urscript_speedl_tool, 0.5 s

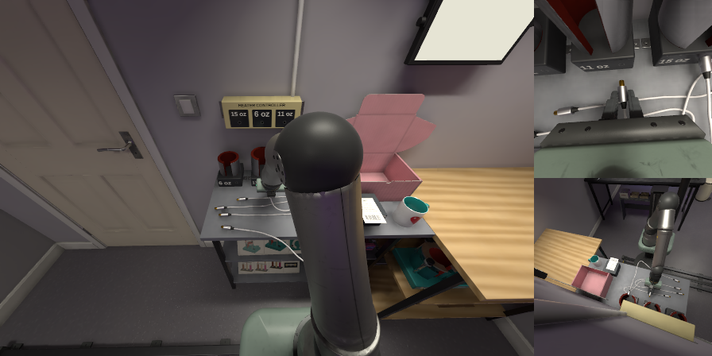R 14 576 538, -2 85 52, 100 0 3, 17. Base. Head -1 43. Camera 1471, 0 68 73, 100 0 0

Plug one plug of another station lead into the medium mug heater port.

speedl(in_tool([0.009, 0.000, 0.016, -0.01, 0.01, 0.00]), a=5)
rq_move(254)
set_base([0.000, 0.000, 0.000])
set_head([0.00, 0.00])
